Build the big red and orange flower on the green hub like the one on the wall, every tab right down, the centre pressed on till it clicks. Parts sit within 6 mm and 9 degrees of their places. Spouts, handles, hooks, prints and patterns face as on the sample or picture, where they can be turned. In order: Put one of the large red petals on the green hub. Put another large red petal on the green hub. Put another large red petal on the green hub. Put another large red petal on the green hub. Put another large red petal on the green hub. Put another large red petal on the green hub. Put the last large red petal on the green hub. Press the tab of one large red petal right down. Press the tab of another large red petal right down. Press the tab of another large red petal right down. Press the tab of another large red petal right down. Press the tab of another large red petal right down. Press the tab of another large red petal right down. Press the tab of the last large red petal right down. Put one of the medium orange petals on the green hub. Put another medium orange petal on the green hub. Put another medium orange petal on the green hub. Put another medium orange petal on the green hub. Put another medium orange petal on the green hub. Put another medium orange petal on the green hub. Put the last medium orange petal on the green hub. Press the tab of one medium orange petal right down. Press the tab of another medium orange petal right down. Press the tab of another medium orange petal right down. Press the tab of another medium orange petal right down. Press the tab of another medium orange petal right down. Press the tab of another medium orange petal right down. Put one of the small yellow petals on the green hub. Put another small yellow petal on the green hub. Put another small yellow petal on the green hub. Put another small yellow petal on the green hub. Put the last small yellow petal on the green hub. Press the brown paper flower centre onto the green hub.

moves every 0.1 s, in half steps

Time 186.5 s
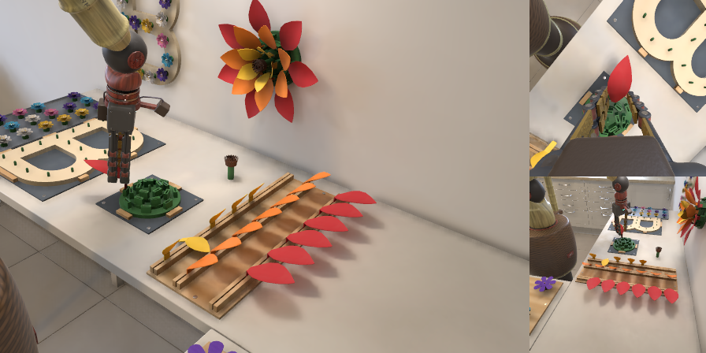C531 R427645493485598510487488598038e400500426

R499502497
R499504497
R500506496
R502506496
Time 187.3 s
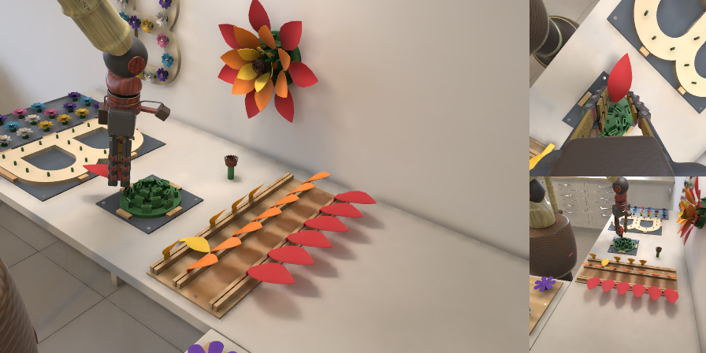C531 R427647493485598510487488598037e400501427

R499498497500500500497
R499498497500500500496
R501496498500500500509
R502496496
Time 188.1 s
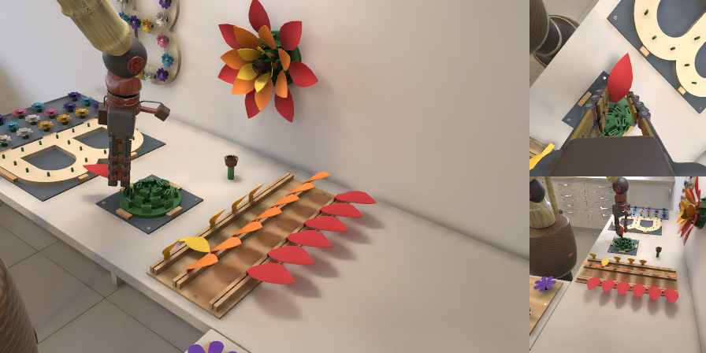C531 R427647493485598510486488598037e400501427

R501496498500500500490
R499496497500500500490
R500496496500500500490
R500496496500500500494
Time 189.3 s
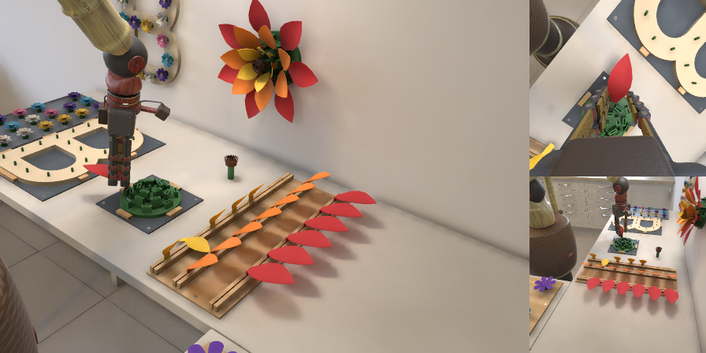C531 R427647493485598509486489598037e400501427

hold
hold
hold
hold
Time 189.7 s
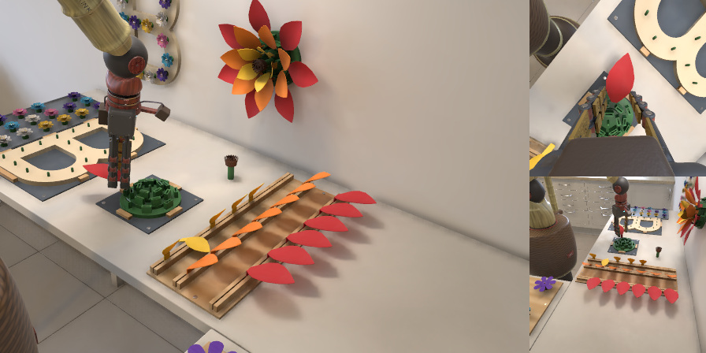C531 R427648493485598509487489598051e400501427

hold
hold
hold
hold
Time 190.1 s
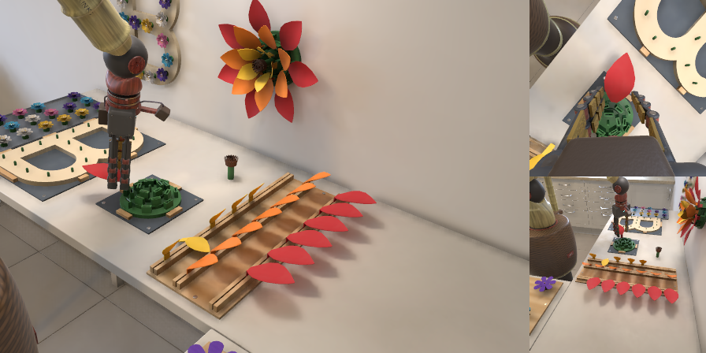C531 R427647493485598509486489598056e400501427

R512478494501502498500
R525462485501510498500
R542464467501540498500
R557476450499572497500
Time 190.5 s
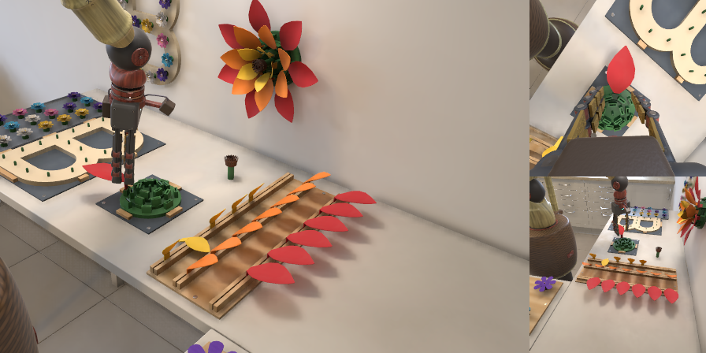C531 R431643491487599511493488599056e400498422

R566484440497588496500
R568486437497594496500
R568488437495596497500
R569490438495596497500
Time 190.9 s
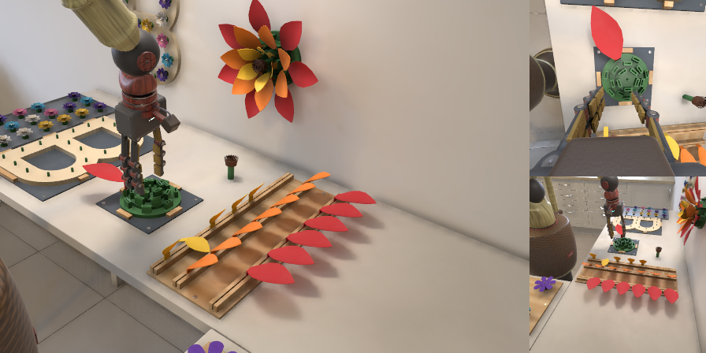C531 R445640479497599515556489582056e400494414

R569492438495598497500
R570494436494598499500
R568494435493596501500
R568496435493596501500
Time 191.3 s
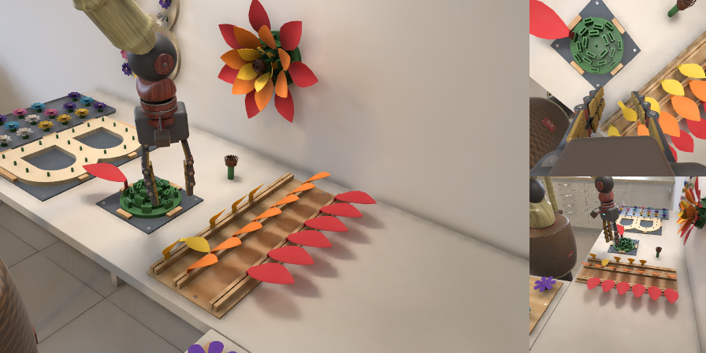C531 R460639465506599509597492524056e404494410

R570498436493596501500
R568498435495596502500
R568498435495596502500
R568498435496598505500
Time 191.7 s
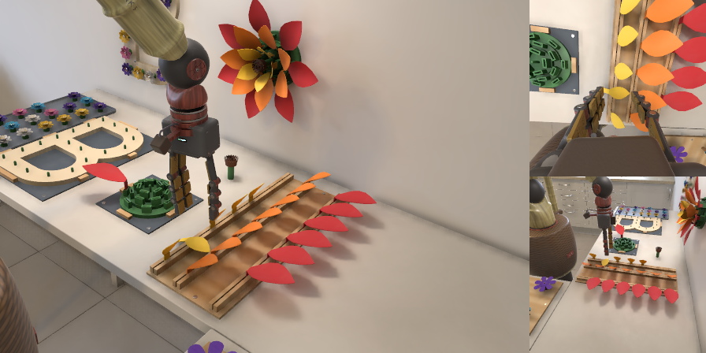C531 R477639450506600499584494446056e411496409

R568498437496598505500
R566498436497596505500
R566498436498594504500
R564498440500590504500
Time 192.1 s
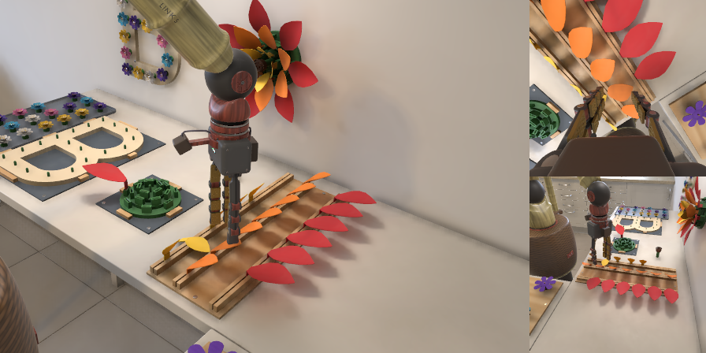C531 R492639437499600495526495404056e422499406

R553498448501580503500
R545500457501566503500
R529510472500544500500
R515518483500526500500
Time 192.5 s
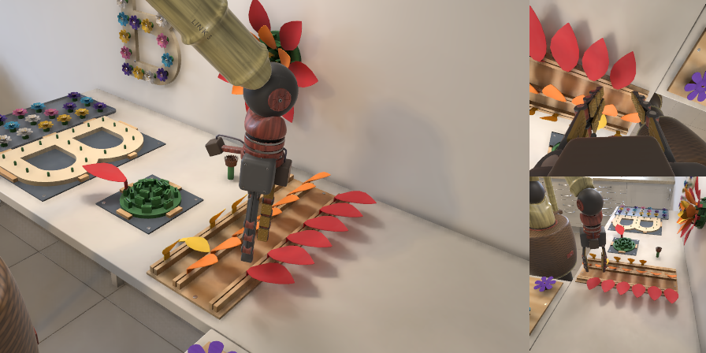C531 R502640427494600498477496403056e430503403

R503514493
hold
R496498500498500499500
R496496500
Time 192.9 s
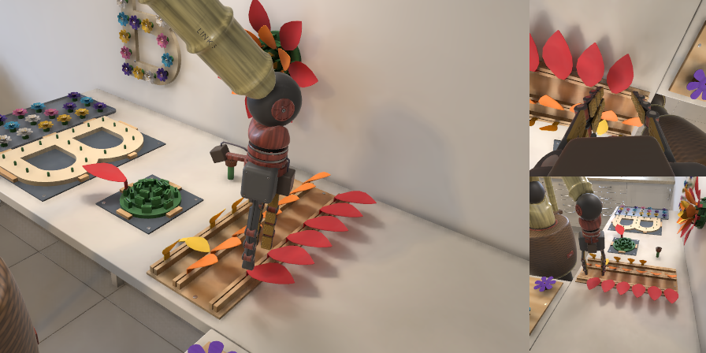C531 R503642426494600498472496404056e432504403

hold
hold
hold
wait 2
R495496502
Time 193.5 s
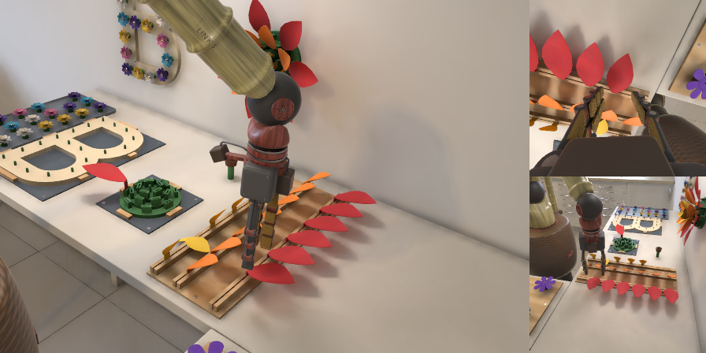C531 R503642426494600497472496404056e432504403

hold
hold
hold
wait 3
R498510499
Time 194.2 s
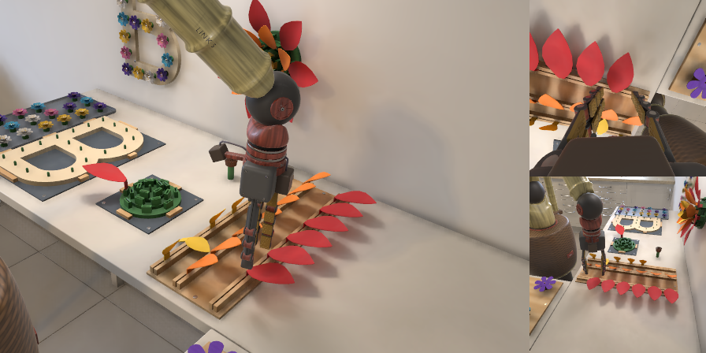C531 R502642427494600497472496404056e431504403

R499522497500502500500
R500528496
R502524496
R501522494
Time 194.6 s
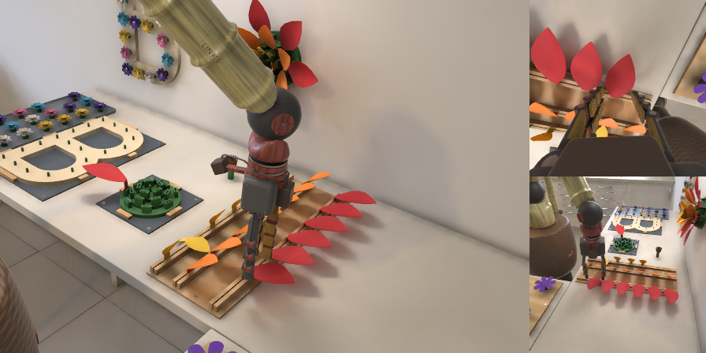C531 R503648426494600497471495404056e435507403

R501516494
R500508496
hold
R498496499
hold
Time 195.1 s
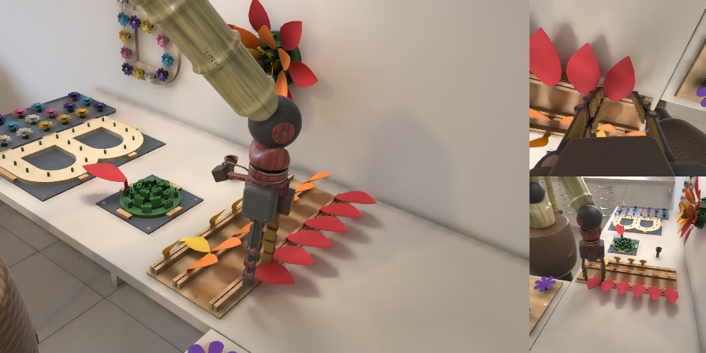C531 R504651425494600497471496404056e436508403

hold
hold
hold
R497498501500500500480
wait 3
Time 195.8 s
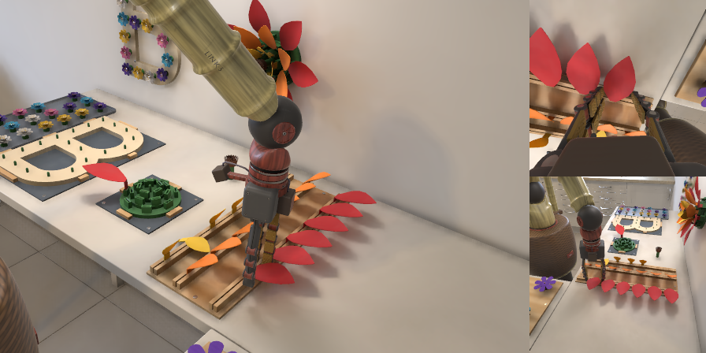C531 R504651425494600497471495404056e436508404

hold
hold
R498496499
hold
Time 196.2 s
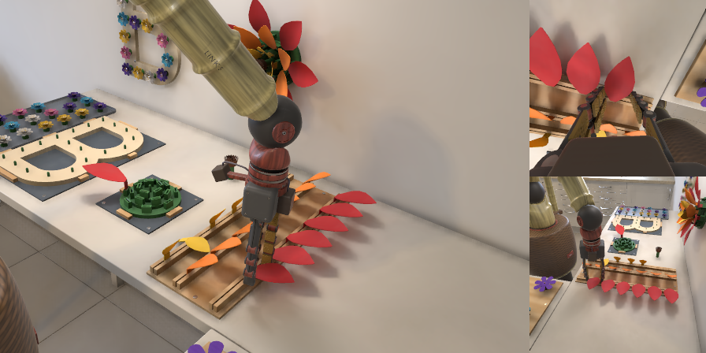C531 R504651425494600497471495404048e436508404

hold
hold
hold
hold
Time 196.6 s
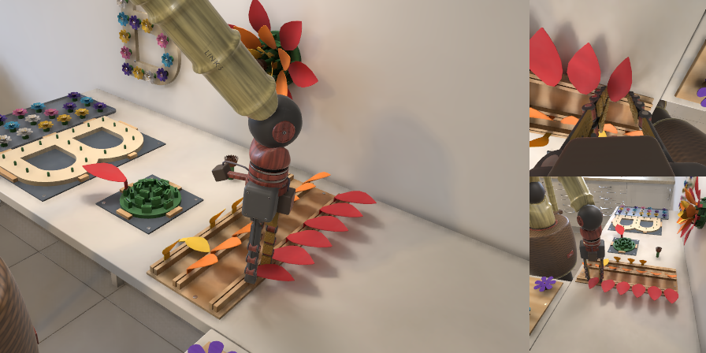C531 R504651425494600497471496404039e436508404

hold
R496476498
R496452498
R498422499
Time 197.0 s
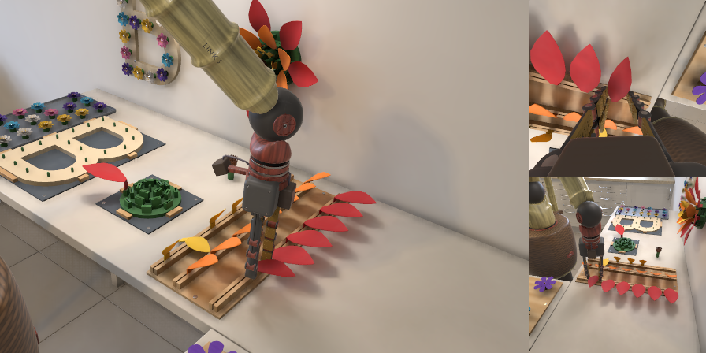C531 R504646425494600497471496404037e434506403

R494408504500496500500
R476410526500476500500
R455428552498452499500
R440454571496434498500
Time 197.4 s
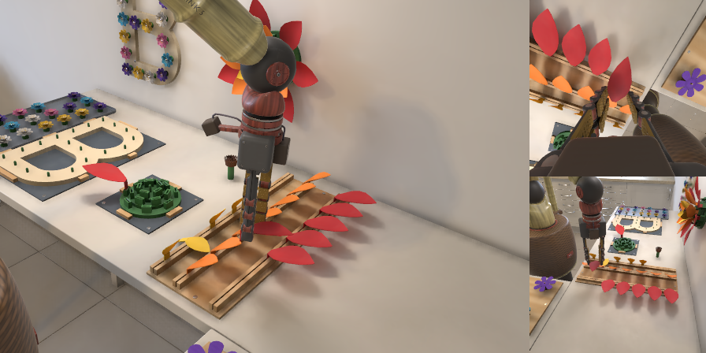C531 R500630429495600497483496401037e423498402

R431478580496424498500
R428494583499418497500
R427496585499418497500
R426496582501418498500
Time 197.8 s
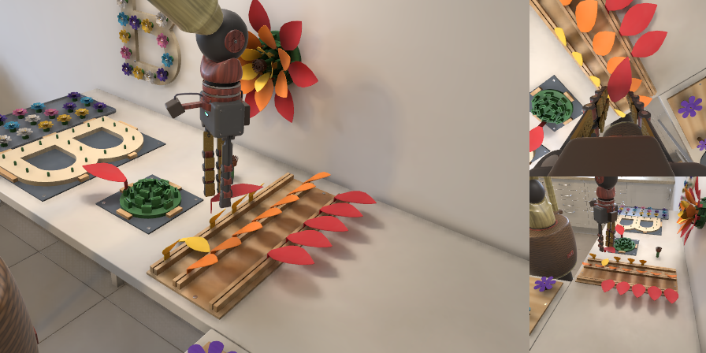C531 R486626446500600493540493409037e412494408

R426498582501418498500
R428498581504418497500
R428498583504418497500
R428498583503418499500
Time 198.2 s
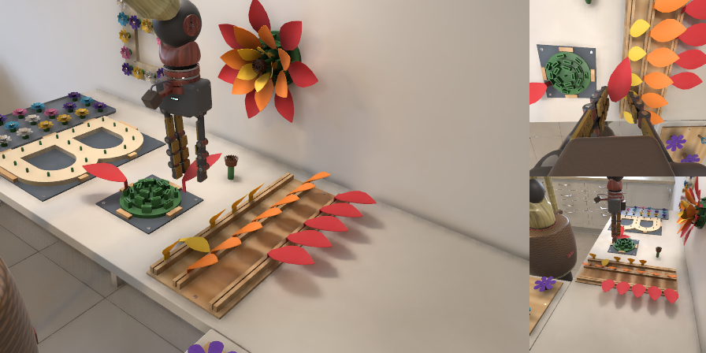C531 R470626465507600495586492449037e403493412

R428498583503418499500
R430498582504418500500
R428498581506418501500
R428498581506418501500
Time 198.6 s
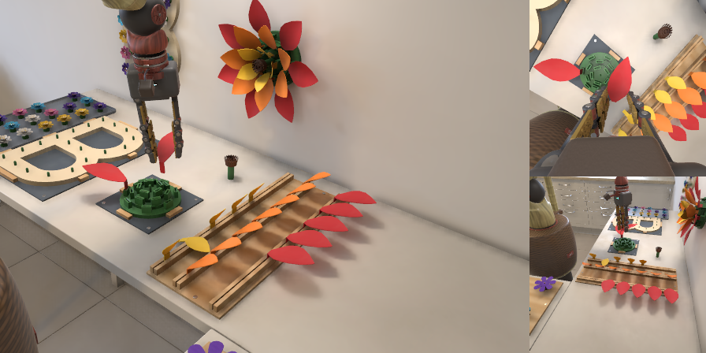C531 R452626486509600503598490517037e397492416

R428500581504420500500
R432510578504422502500
R440526571505430503500
R462546544505456503500
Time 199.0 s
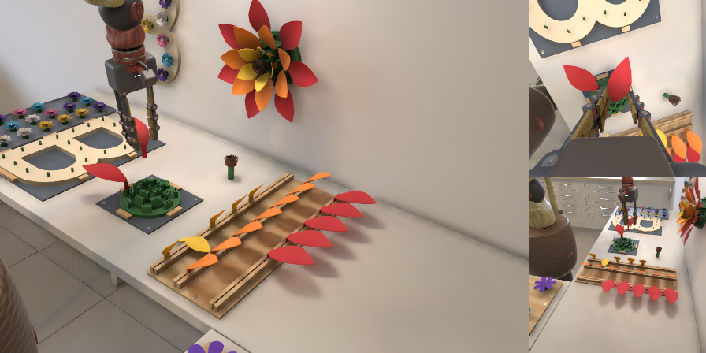C531 R438629503505599509573490568037e395495424

R485558517504480502500
R497552501
R502538496
R500518496
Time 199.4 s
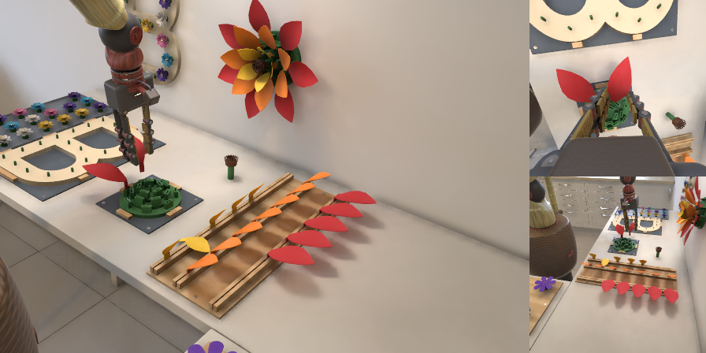C531 R436641505504599511566490574037e398499430

R499504497
hold
hold
hold
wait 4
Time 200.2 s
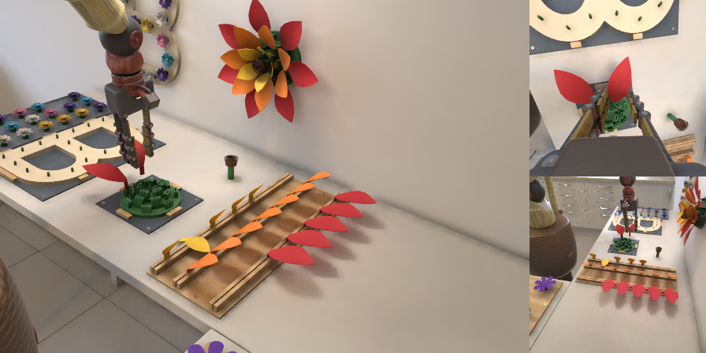C531 R435642505504599511566489574037e398500431

R503496495
hold
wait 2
R499498497
hold
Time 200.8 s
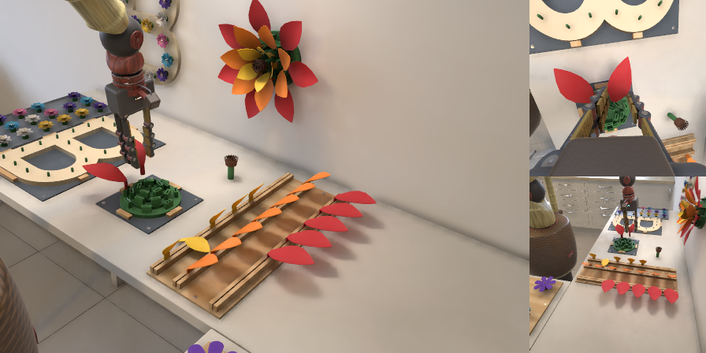C531 R436642505504599511567489574037e398500430

hold
hold
R500500496502502501500
R500504496504504500500
R500506496
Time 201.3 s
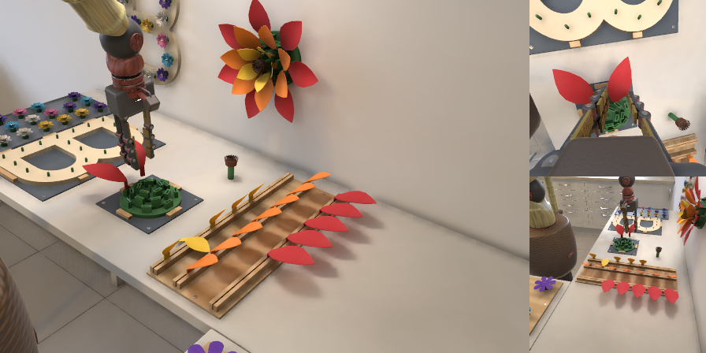C531 R436643505504599512568488573037e398500430

R499506497
R499506497
R499504497
R499502497
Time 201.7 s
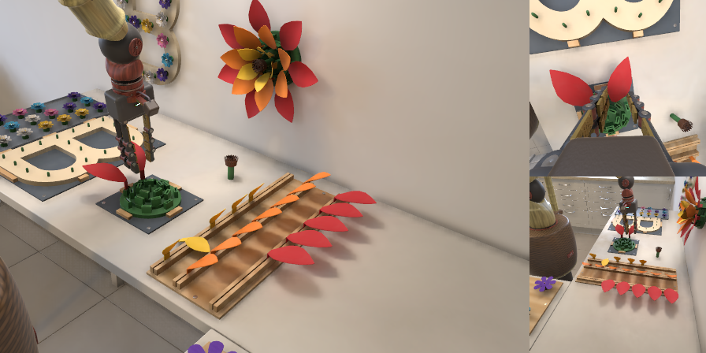C531 R436645505504599513568488573037e398501431

R499502497
R499504497
R499504497
R500506496
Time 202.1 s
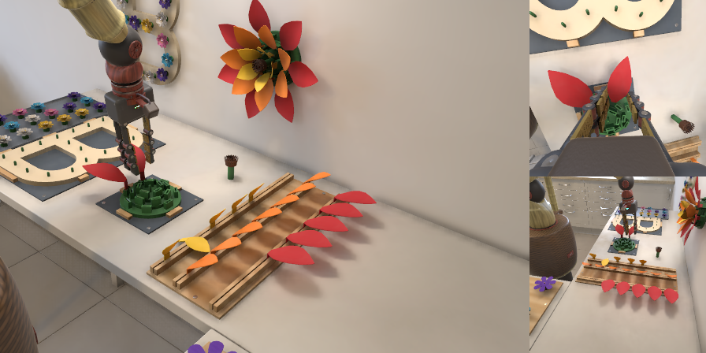C531 R435646505504599513568488573037e399501432

R502506496
R502504496
hold
hold
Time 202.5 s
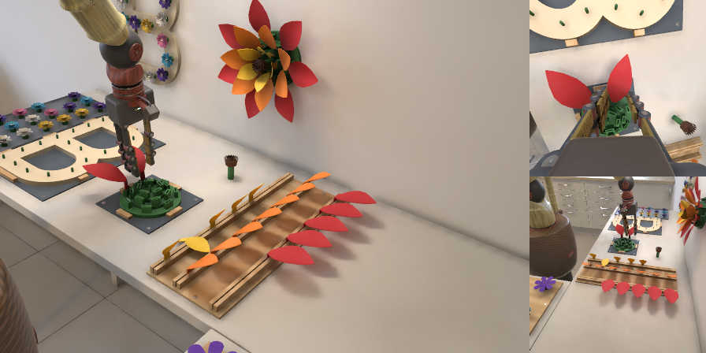C531 R436647505504599513568488573037e399502432

hold
hold
R500498496500500500520
hold
hold
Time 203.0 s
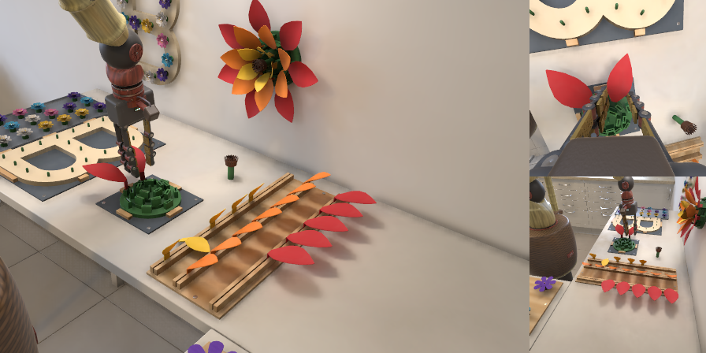C531 R436647505504599513568488573038e399502432

hold
hold
hold
hold
hold
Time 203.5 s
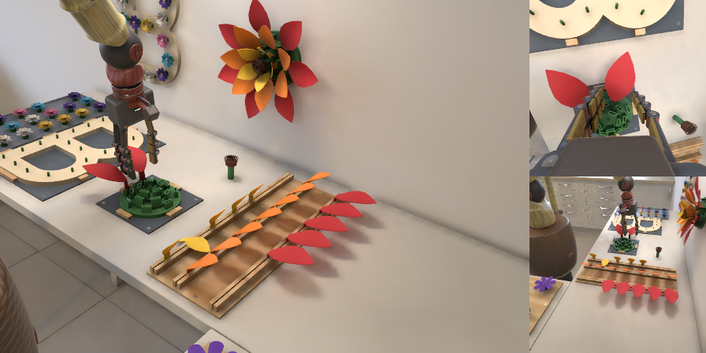C531 R436647505504599513568488573057e399502432

hold
hold
R503478488500502500500
R514460476500510500500
R542458453498538499500
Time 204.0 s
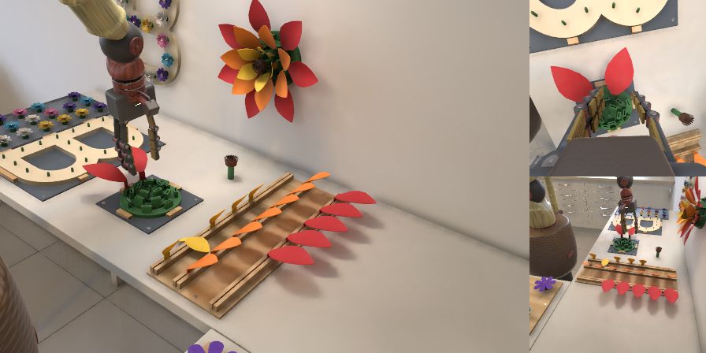C531 R438642501505599512573488568057e398499429

R568468435497566501500
R584476429496582503500
R591480426495588502500
R591484424495592502500
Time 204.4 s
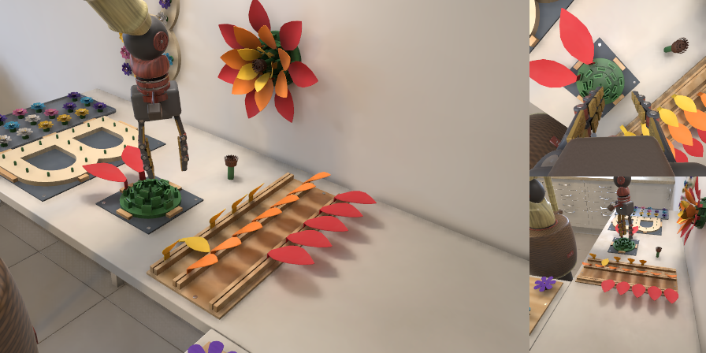C531 R456638486508600505599491513057e402497422

R590486423495592502500
R590490423495592502500
R590494423495592502500
R590496423496592503500
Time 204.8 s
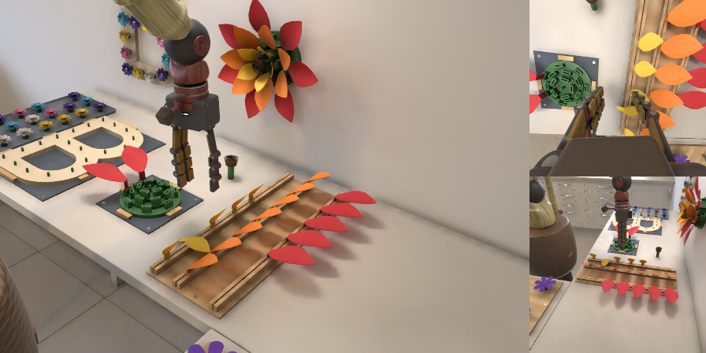C531 R476636470506600497585493447057e411498419

R590500421498592504500
R590502421498592504500
R590502423498592504500
R589504425501590503500
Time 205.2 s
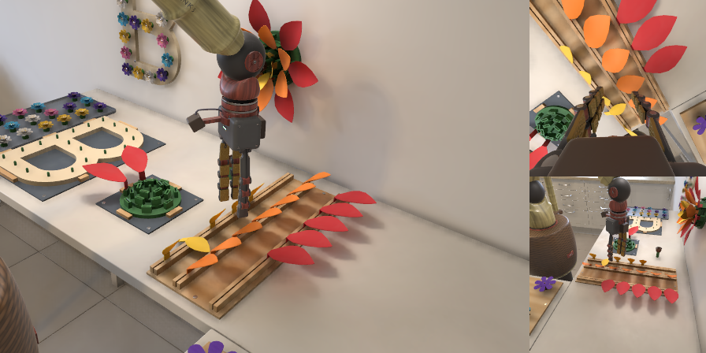C531 R495637454499600494531495405057e423502415

R585506428501586503500
R573506435501576503500
R561506447502564501500
R539514465501542498500
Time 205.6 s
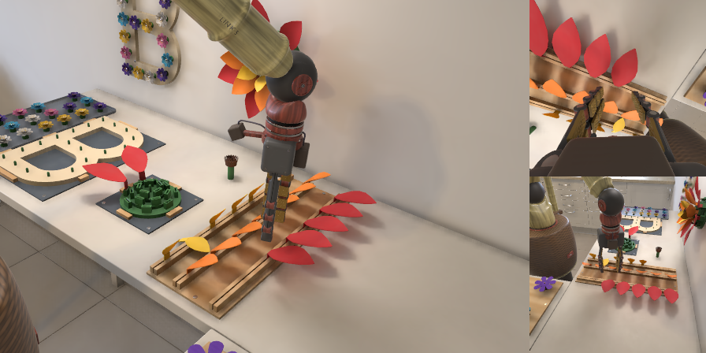C531 R511639441494600498478496402057e435508410

R518520482501522498500
R503516493498510499500
hold
R497498501
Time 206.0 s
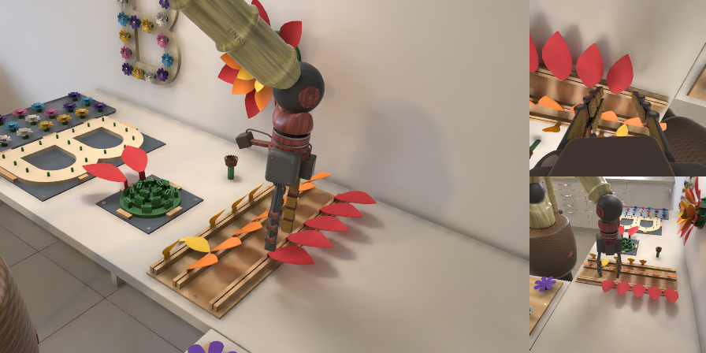C531 R513642439494600497471496404057e438510409

hold
hold
hold
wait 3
R496496503
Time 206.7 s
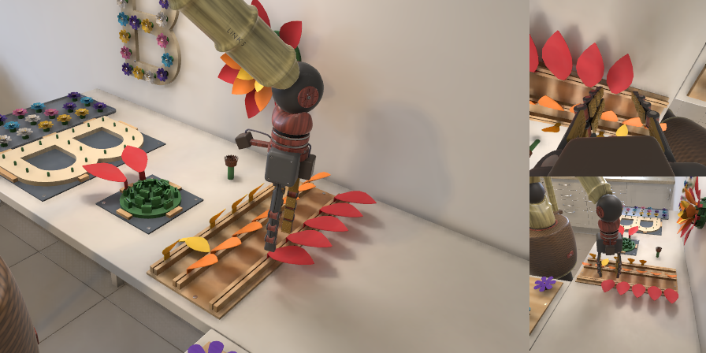C531 R512642439494600497472496404057e438510409

hold
hold
hold
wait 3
R496508498
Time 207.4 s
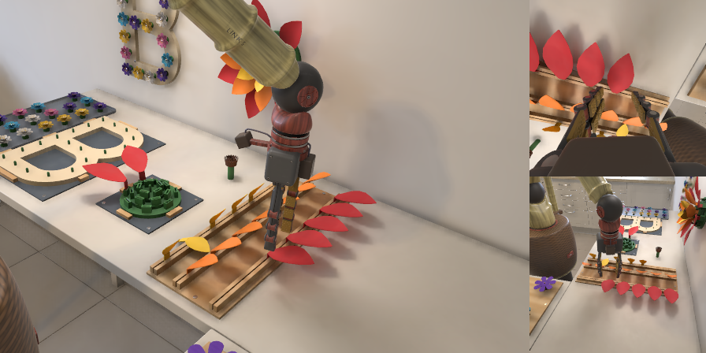C531 R512642440494600497472496404057e438510410

R495520497
R495528496500502500500
R500526496
R501522494
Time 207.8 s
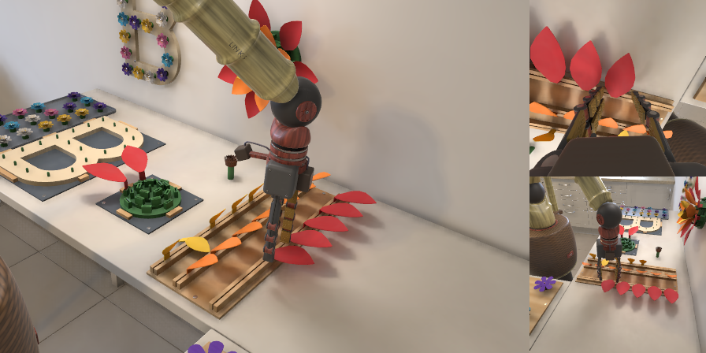C531 R512648439494600497471496404057e440513410

R503514493500500500500
R500506496
R499500497
hold
hold
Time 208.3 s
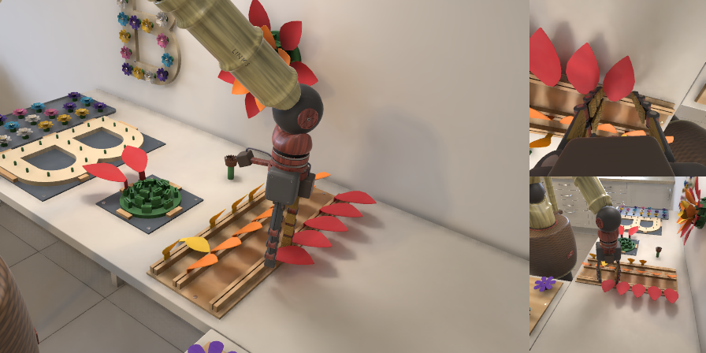C531 R513651438494600497471495404057e442514410

hold
hold
hold
R497498501500500500479
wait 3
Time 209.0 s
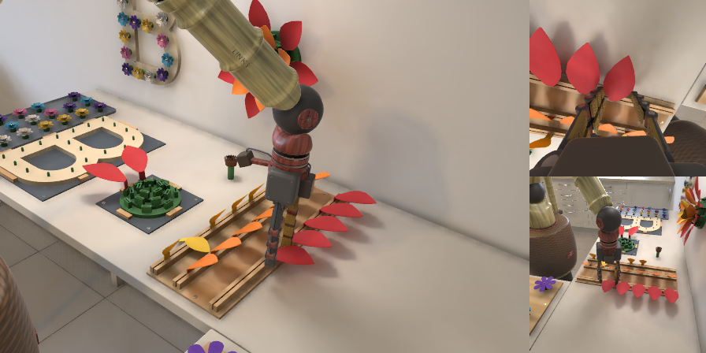C531 R513651438494600497471496404051e442514410

hold
hold
hold
hold
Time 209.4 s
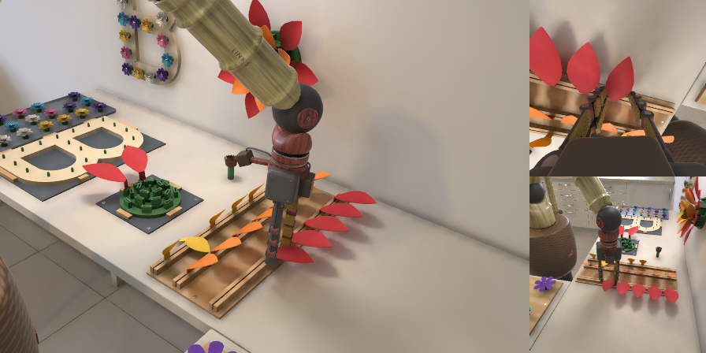C531 R513651439494600497471496404043e442514410

hold
R497498496
hold
hold
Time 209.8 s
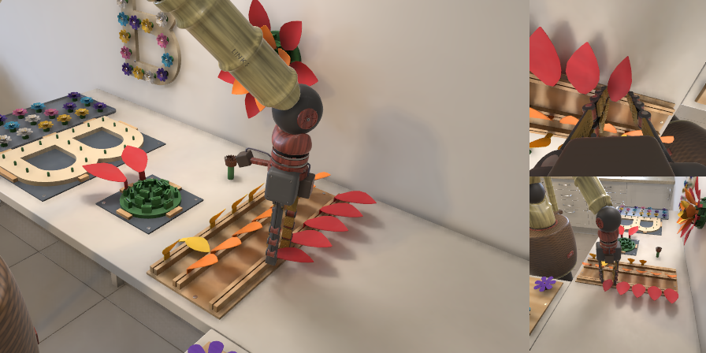C531 R513651438494600497471495404038e442514410

hold
R498476499
R498452499
R497424501
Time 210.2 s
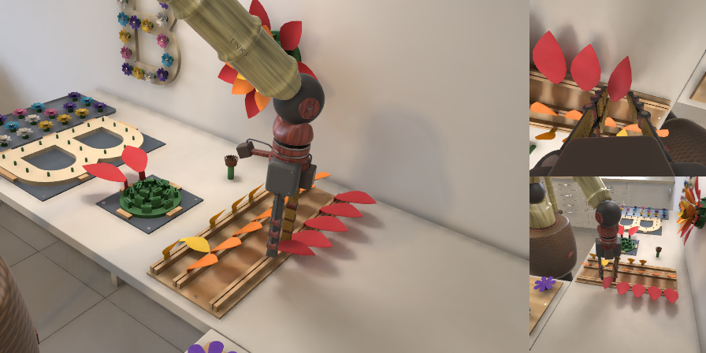C531 R513645438494600497471495404037e440512409

R494408504500496500500
R477408525500482500500
R454426547498464499500
R435454567497450496500
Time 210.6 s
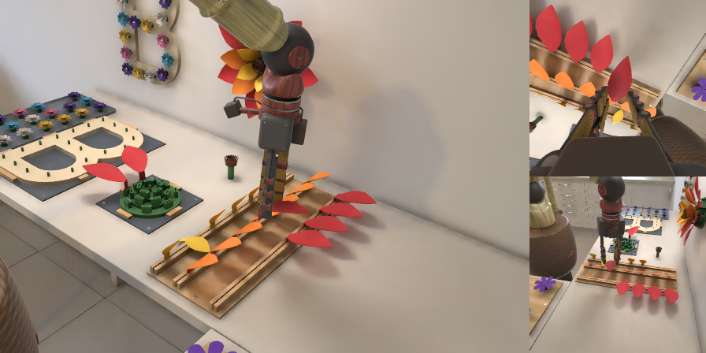C531 R506627445496600496489495401037e430503409

R427478578497442496500
R424494581499438497500
R425496579499438497500
R424496577499438497500
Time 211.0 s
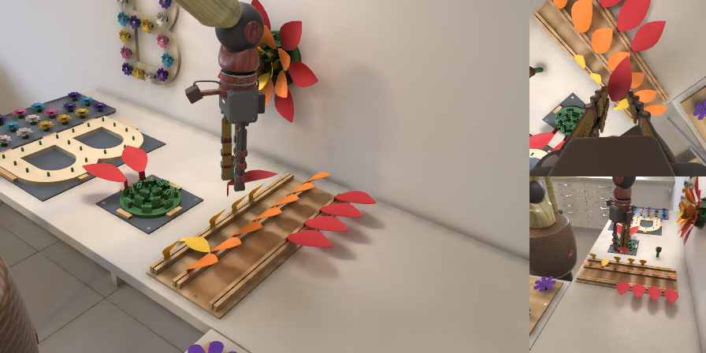C531 R490626463501600493535493407037e419499415

R424498577501438498500
R424498577501438498500
R426498578504438497500
R426496578504438497500
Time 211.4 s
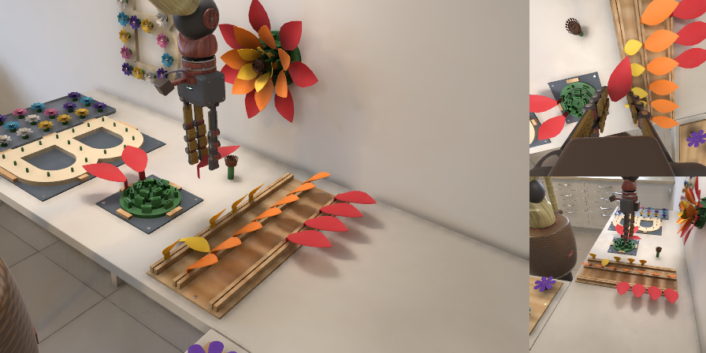C531 R474626480507600496574492433037e410497420

R426496578504438497500
R426498578503438499500
R427500578503440499500
R430512573504442500500
